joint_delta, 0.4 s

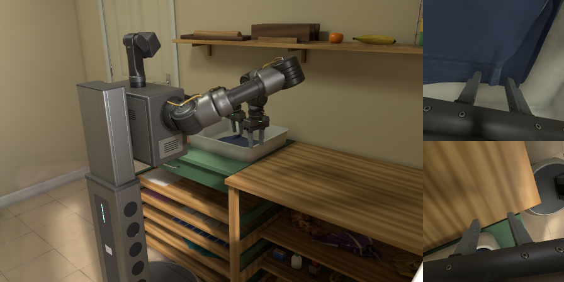R joints 121 43 -117 127 -72 15 94, 432 -290 142, 0 0 -100, -98 21 0, 48. L joints 72 -13 -5 26 -54 -91 60, 713 41 61, 14 -1 -99, 15 99 1, 44. Torso joints 658. Base. Camera -795 -1186 704, 68 65 -34, 68 -73 -4

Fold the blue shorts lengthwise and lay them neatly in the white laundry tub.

L493503468482552535469500 B500500500
